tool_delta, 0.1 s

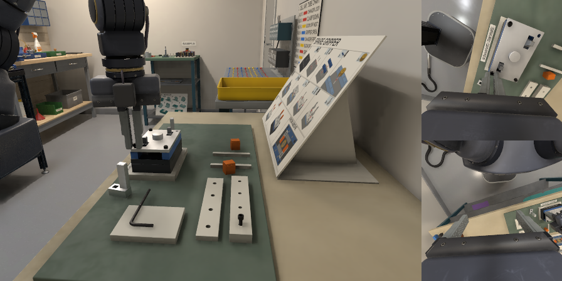R -372 -54 212, 0 100 0, 31 0 95, 110. L -146 181 472, 0 100 0, 99 0 14, 7. Base. Camera 266, 0 36 93, 100 1 0

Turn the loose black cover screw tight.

R500500500500500500500 L501496501500500562493 B500500500
